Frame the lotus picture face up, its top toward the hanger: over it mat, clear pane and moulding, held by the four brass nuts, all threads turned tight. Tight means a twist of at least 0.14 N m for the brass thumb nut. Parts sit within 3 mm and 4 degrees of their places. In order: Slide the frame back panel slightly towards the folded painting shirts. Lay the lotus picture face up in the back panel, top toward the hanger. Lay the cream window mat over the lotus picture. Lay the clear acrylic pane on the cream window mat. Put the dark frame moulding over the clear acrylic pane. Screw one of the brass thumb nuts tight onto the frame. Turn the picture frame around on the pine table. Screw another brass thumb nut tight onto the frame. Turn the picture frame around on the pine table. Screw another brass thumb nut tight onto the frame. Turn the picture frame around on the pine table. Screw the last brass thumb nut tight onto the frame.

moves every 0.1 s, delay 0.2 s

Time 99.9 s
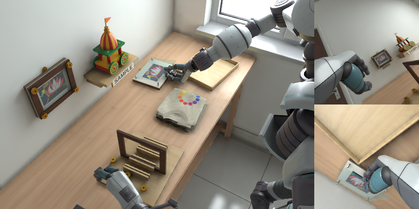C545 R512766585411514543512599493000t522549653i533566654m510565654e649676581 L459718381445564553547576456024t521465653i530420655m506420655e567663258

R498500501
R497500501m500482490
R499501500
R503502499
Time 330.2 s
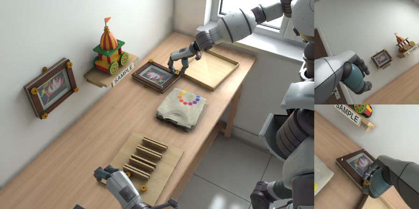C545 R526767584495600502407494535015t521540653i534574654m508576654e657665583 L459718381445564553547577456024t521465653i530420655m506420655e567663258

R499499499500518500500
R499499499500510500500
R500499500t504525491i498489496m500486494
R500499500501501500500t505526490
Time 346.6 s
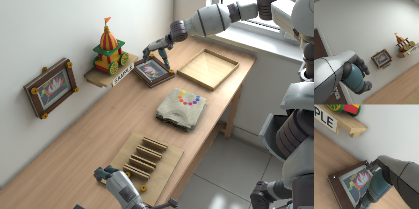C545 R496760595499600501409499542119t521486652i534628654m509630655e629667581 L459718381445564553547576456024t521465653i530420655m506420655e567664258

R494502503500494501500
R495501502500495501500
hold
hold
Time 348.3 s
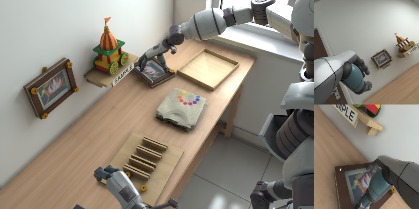C545 R493769593498600501401498511119t522487652i533628654m509630655e624672579 L459718381445564553547577456024t521465653i530420655m506420655e567664258

R500500494499482500500i501504499
R502500495499482500500
R503500496500482500500t498498499i501504499
R504500497500482500500t498497499
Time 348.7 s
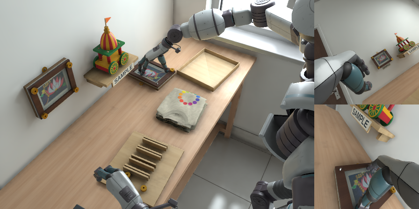C545 R493769589498600500401498485119t522487652i533628654m509630655e623675578 L459718381445564553547576456024t521465653i530420655m506420655e567664258

R504500498500482500500i501503499
R504499499500482500500e490506496
R504500499500482500500e487504496
R503499501500482500500
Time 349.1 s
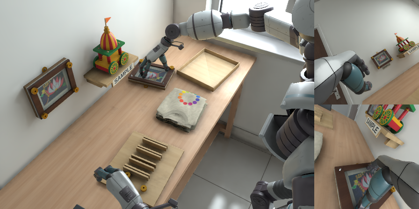C545 R495769588498600500408498460119t522487652i534629654m509630655e622681577 L459718381445564553547576456024t521465653i530420655m506420655e567664258

R503500502500483499500
R503500502500483499500
R503500502500482499500
R503500503500482499500
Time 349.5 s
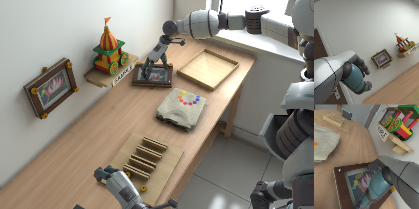C545 R496769588498600499421498438119t521486652i534631653m509630655e617683575 L459718381445564553547576456024t521465653i530420655m506420655e567664258

R502500503500482499500
R501500503500482499500i501501500
R500500504500483499500
R499500504501483499500
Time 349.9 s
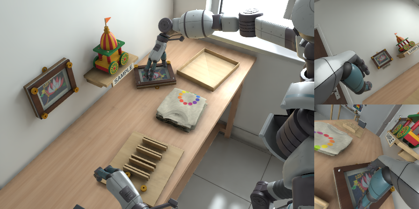C545 R498769589498600498440497420119t521486652i534631653m509630655e608685571 L459718381445564553547576456024t521465653i530420655m506420655e567663258

R499501504501482499500
R499500504501482499500i500501500
R499500504501484499500i500501500
R499500503501487499500i499500500
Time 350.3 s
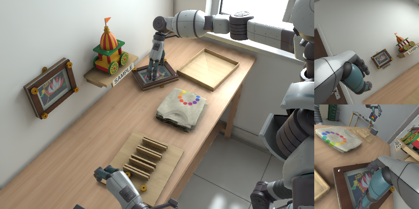C545 R498769591498600498462497407119t521485652i534631653m509630655e595685565 L459718381445564553547576456024t521465653i530420655m506420655e567663258

R500500502501491499500i500499500
hold
R500500501t499500500i501500500
R496500498501506499500
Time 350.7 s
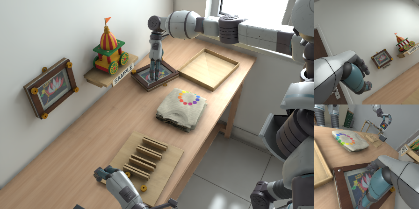C545 R497769591499600497481497402119t521485652i533630654m509630655e583685557 L459718381445564553547576456024t521465653i530420655m506420655e567663258

R492500496500512499500e516498512
R494500497500510500500t500501500e513498510
Rt501501500e506499505
hold
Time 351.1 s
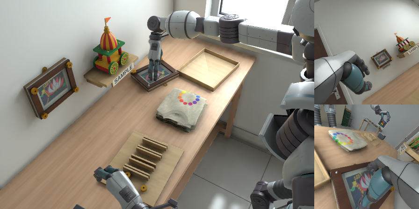C545 R496769591500600498473498404119t521485651i534630653m509630655e585685559 L459718381445564553547576456024t521465653i530420655m506420655e567664258

hold
hold
hold
hold
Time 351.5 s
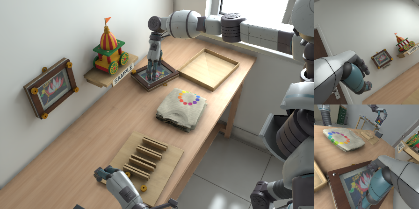C545 R495769591500600498470498405119t521486652i534630654m509630655e587684560 L459718381445564553547576456024t521465653i530420655m506420655e567664258

hold
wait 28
R500492499t500508502i499495501m500499500
R501484497t500512502i499492501m500495500
R505476490t500514502i500489501m500492500
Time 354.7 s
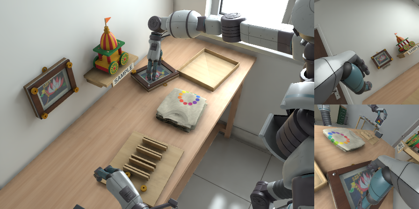C545 R495769590500600498470498405119t522486652i534630654m509630655e587684560 L459718381445564553547576456024t521465653i530420655m506420655e567664258

R511475480500501500500t500512500i500490500m500489500
R517479467500502500500t500510500i500490500m500489500e550489527
R521486457500503500500t500510500i500490500m500489500e552491524
R523492451499503500500t500510500i500489500m500489500e549494519
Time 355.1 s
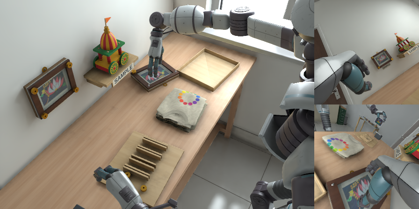C545 R498760585500600499469499405095t522502654i533616655m509620655e597681568 L459718381445564553547577456024t521465653i530420655m506420655e567664258

R521494448499503500500t500511500i500489500m500489500e542496514
R517495447499504500500t500510500i500489500m500489500e533497510
R513496446499504500500t500509500i500489500m500489500e525498507
R509497445499503500500t500508500i500489500m500489500e516499504
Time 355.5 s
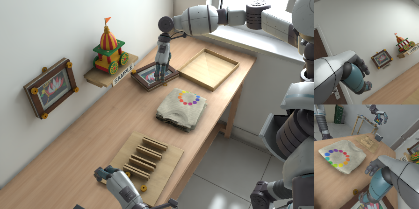C545 R507756564500600501465501406070t522515653i533603655m509606655e617677576 L459718381445564553547577456024t521465653i530420655m506420655e567664258

R505498444499503500500t500508500i500489500m500489500e508499502
R499497444499504500500t500508500i500495500m500493500e500499500
R495499445499504500500t500502500i500496500m500494500e494501498
R492500445499503500500t500503500m500496500e488502497
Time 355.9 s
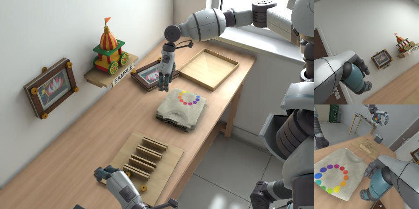C545 R510755541500600501460501408046t522525654i533589655m509593655e624676579 L459718381445564553547577456024t521465653i530420655m506420655e568664258

R490500446499503500500t500505499i500495499m500496499e483502496
R489501446499504500500t500501500i500499500m500498500e480502495
R488500446499504501500t499500500e478501493
R488500446500503501500t500499500i500502500
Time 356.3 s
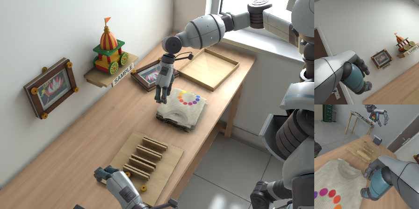C545 R507755518501600501455501411037t522530653i533586654m509587654e619676577 L459718381445564553547576456024t521465653i530420655m506420655e567664258

R488500447500503500500
R488500446499504500500e470502489
R487500447499504501500e469500488
R487500447500503501500
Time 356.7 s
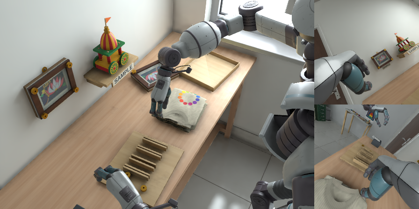C545 R502755495501600501450501413038t522529653i533587654m509587655e609677574 L459718381445564553547576456024t521465653i530420655m506420655e567664258

R487500447500503500500
R488500446500504500500e466503481
R488500446500504501500e466502479
R487499447500504501500e466504477
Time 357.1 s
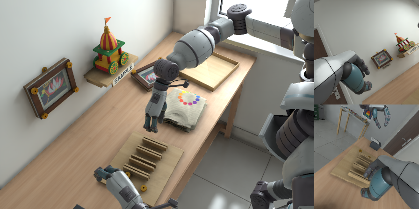C545 R497755472501600500446501416038t522529653i533587654m509587655e595677567 L459718381445564553547576456024t521465653i530420655m506420655e567664258

R488500447500503501500e466507475
R488501447499503501500e466508473
R487500447499504501500e466508471
R487500447500504500500e467509468
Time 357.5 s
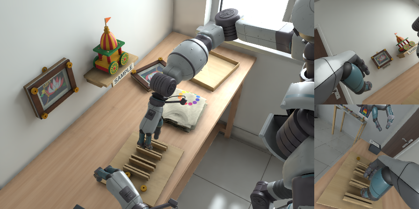C545 R492755450500600501441501419038t522529653i533587654m509587655e580679557 L459718381445564553547576456024t521465653i530420655m506420655e567664258

R488500446500503500500e468510465
R487500446500503501500e469509463
R488503448500504501500e472511463
R489507454500504501500e477513465
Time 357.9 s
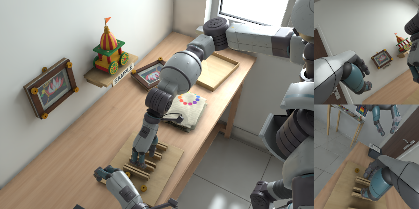C545 R486755427501600500437501422038t522529653i533587654m509587655e565682543 L459718381445564553547576456024t521465653i530420655m506420655e567664258

R491512462e483514469
R494515476500501501500e490513479
R497513488500501501500e496510489
R499509497
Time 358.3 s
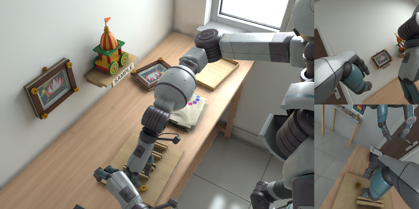C545 R482758408501600500434501425038t522529653i533587654m509587655e555687528 L459718381445564553547576456024t521465653i530420655m506420655e567664258

hold
hold
hold
hold
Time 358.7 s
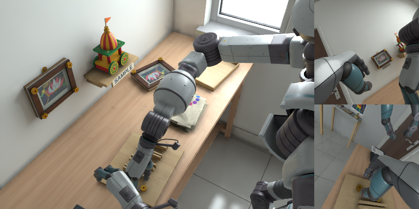C545 R482761407500600500433501426038t522529653i533587654m509587655e554690525 L459718381445564553547576456024t521465653i530420655m506420655e567664258

R501504500
R502509501
R504516502
R504519502
R503519501
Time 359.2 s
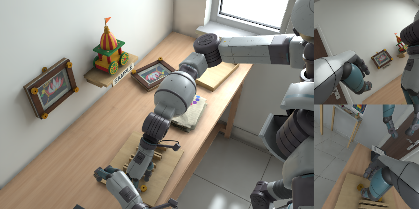C545 R482764407500600501433500426038t522529653i533587654m509587655e555691525 L459718381445564553547576456024t521465653i530420655m506420655e567664258

R502516501
R501511501
R501507500
R500503500
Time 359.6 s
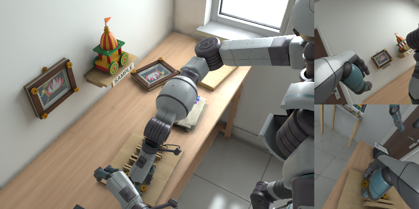C545 R483771407500600500433500426038t522529653i533587654m509587655e556696524 L459718381445564553547576456024t521465653i530420655m506420655e567664258

hold
Rm500501500
hold
Rt500502500i500499500m500498500
R500501500t500505500i500496500m500494500
R500500500t500508500i500492500m500491500
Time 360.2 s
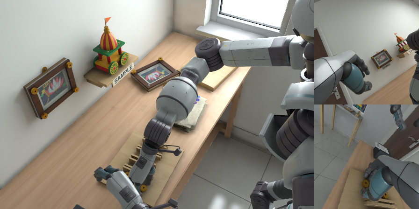C545 R483772407500600500433500426038t522529653i533587654m509587654e557697524 L459718381445564553547577456024t521465653i530420655m506420655e567664258

Rt500511500i500490500m500489500
R500500500t500510500i500491500m500495500
Rt500504500i500496500m500496500
Rt500501500i500500499
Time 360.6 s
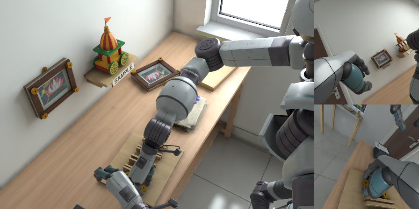C545 R483772407500600501433501426021t522536653i533579654m509577655e557696524 L459718381445564553547576456024t521465653i530420655m506420655e567664258

Rt501505498i499498499m500496499
Rt501509497i499496499m500495498
Rt501511497i499495499
R500498500t501511497i499493498m500495497e499496501
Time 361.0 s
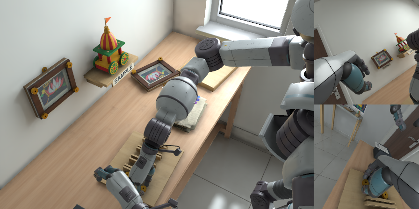C545 R483772407500600501433501426018t522538653i533578654m509575655e557696524 L459718381445564553547577456024t521465653i530420655m506420655e567664258

R500492500m500495498e498492503
R500483501
R502472507500499500500
R503463514500498500500
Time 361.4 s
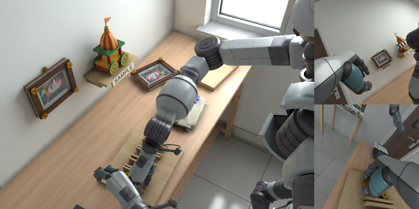C545 R484770407500600500433500426016t522539653i533577654m509574654e556695525 L459718381445564553547576456024t521465653i530420655m506420655e567664258

R506466527500496500500e509474526
R509475538500495499500e516475533
R511486548500494499500e524480538
R513494553499493499500e529485538
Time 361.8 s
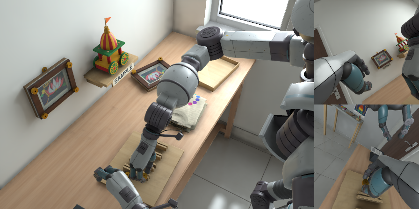C545 R486755418499600501437500422016t522539653i533577654m509574654e560684535 L459718381445564553547577456024t521465653i530420655m506420655e567664258

R513497555499492499500
R513499555500492499500
R513499554500492499500
R513499555500492499500e533492529
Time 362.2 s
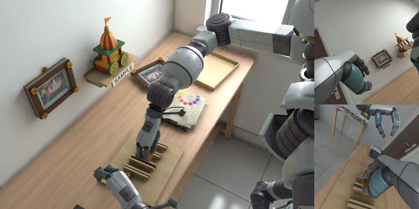C545 R490753437499600500445500417016t522539653i533577654m509574654e569680547 L459718381445564553547577456024t521465653i530420655m506420655e567664258

R513499555500493499500e533493527
R512499555500493499500e534496524
R512499555500492499500e534498521
R512498556500492499500e533498519
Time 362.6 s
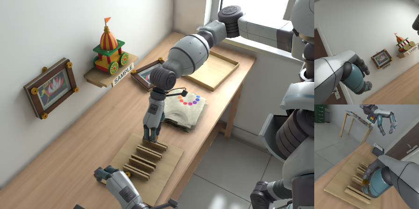C545 R496752460500600500454500411016t522539653i533577654m509574654e583677560 L459718381445564553547576456024t521465653i530420655m506420655e567664258

R513500555500493499500e532499517
R513500555501493499500e530499515
R513500555501492499500e528499512
R513501555500492499500e526500511
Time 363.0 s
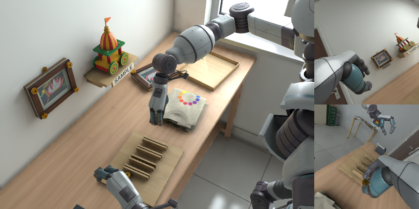C545 R501751483500600500464499407016t522539653i533577654m509574654e597676569 L459718381445564553547577456024t521465653i530420655m506420655e567664258

R512500555500493500500e524499510
R512502555500493499500e521499508
R512500555501492499500e518497506
R512500555501492499500e516497505
